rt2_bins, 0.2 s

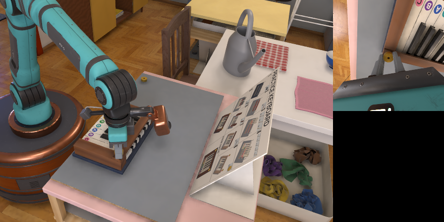R 803 -258 91, 0 0 -100, -60 80 0, 25. Camera 1153 -713 731, -32 70 -64, 88 47 8

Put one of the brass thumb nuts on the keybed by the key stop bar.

0 128 128 128 128 128 45 255
